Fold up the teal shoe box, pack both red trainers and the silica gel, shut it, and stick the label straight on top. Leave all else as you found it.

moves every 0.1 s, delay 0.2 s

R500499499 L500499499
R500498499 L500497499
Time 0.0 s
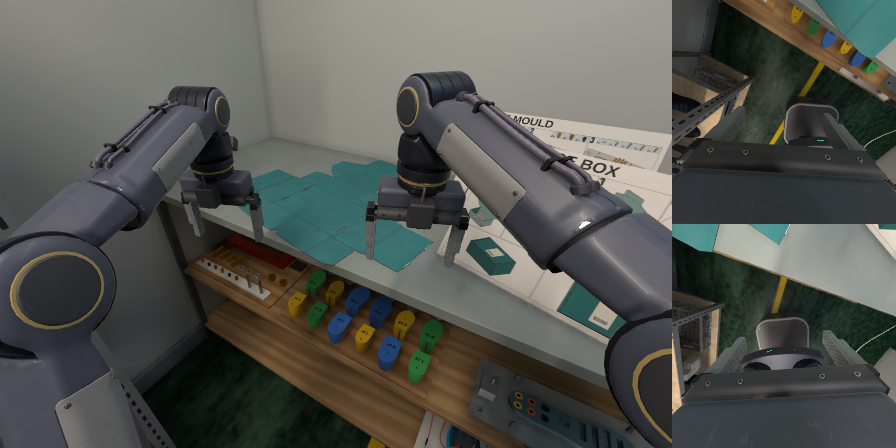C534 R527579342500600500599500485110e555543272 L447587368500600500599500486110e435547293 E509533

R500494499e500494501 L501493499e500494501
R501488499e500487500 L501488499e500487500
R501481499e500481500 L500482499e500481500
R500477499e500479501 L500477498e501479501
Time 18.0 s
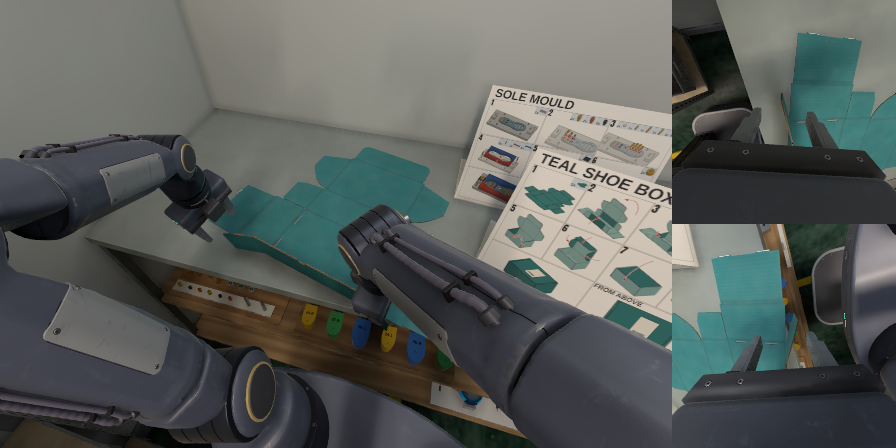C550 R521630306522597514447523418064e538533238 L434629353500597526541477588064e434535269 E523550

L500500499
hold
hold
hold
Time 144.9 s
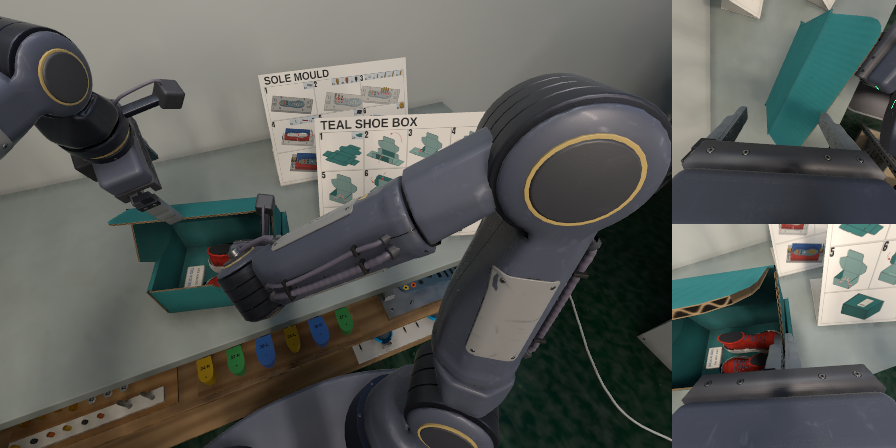C550 R469620337490565575599503511003e537534292 L431582334494593537547535419104e419534236 E479550

R500499499500499501520
hold
hold
hold
hold
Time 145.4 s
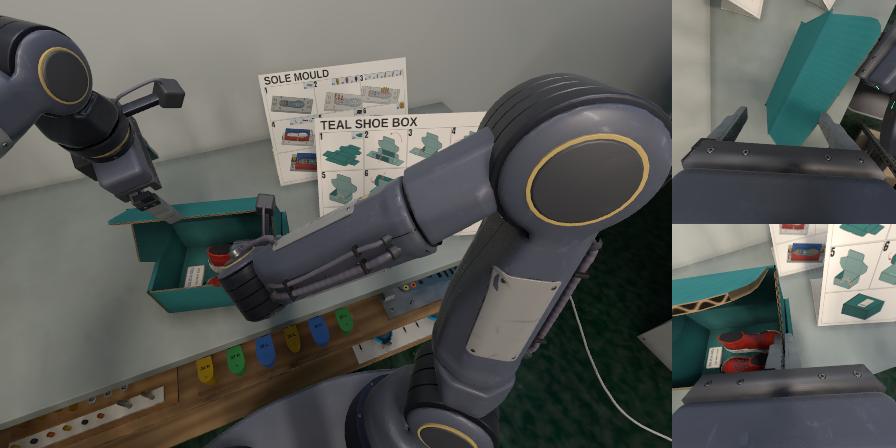C550 R469620337489565575599503512003e537534292 L431582334494593537547535419104e419535236 E479550

R501500499500500500500
R502496494500501500500
R502487484500502500500
R511482483500502500500
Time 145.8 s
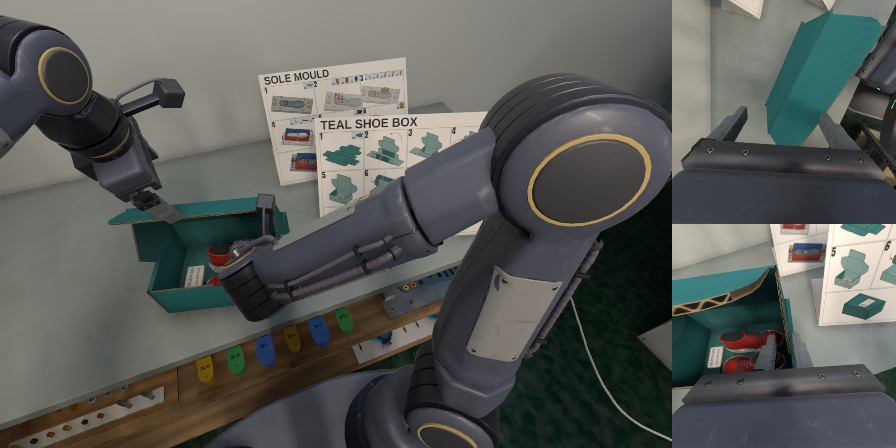C550 R469619336489565575599503511023e538534292 L432582334495593537547535419104e419535236 E479550

R528484491
R543491508497501499540
R549496522491500499540
R537501534483499497540
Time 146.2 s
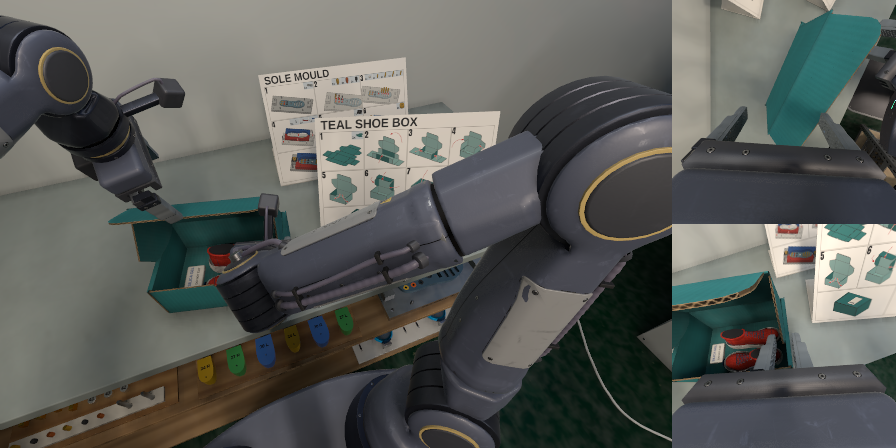C550 R476614332491566575599503510023e551533287 L432582334495593537547535419104e419535236 E479550

R517505543474499496540
R499506549469498495540
R492506552467498495540 L500500500
R488506549467497496540
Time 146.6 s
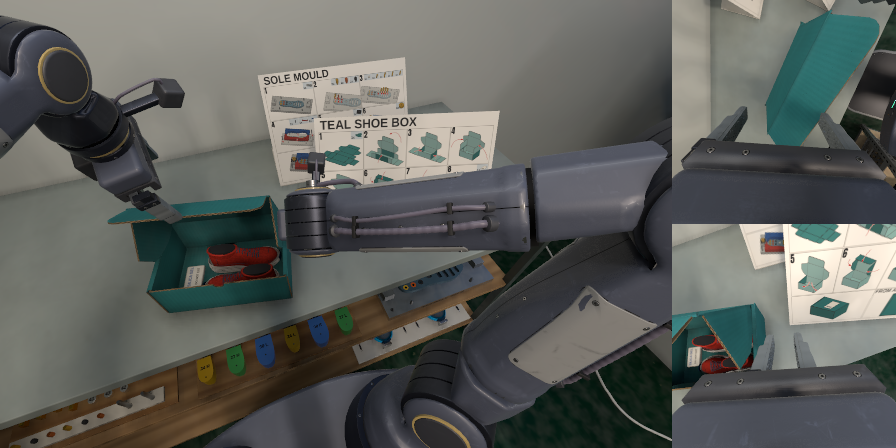C550 R488615348494584553600502510042e555535288 L431582334494593537547535419104e419535236 E479550

R482507543469497496540
R472508536474497497540
R457511523482498498500
R445513511489499499500
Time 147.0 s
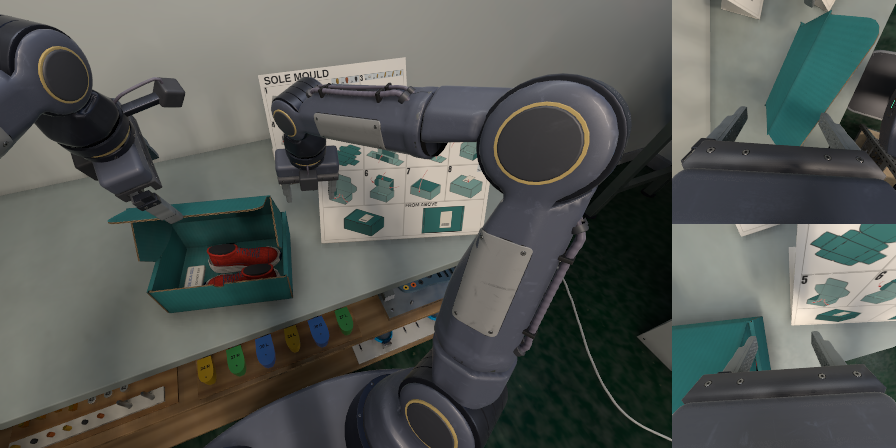C550 R482618367499600509599500513092e535543312 L432582334495593537547535419104e419535236 E479550

R437515504493500499500
R444517501496501500500
R455521499497500500500
R471524499
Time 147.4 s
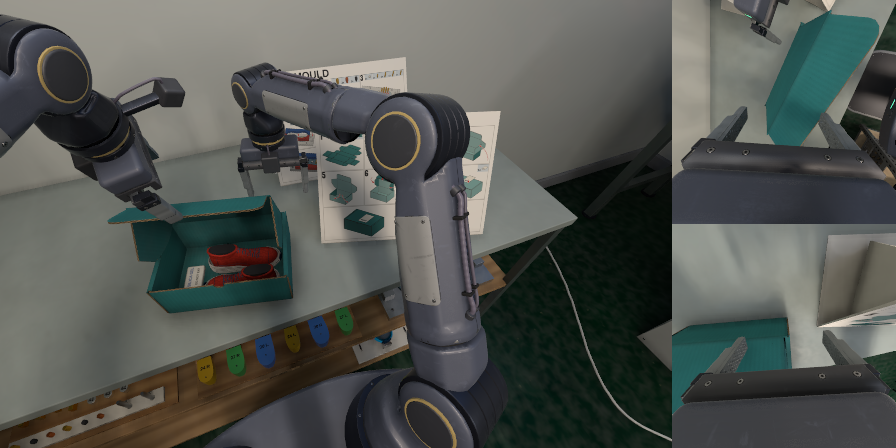C550 R459624372502600492599500514110e514556324 L432582334495593537547535419104e419534235 E479550

R488525497
R498521493
R502511488
R502503487 L501504498501500501500
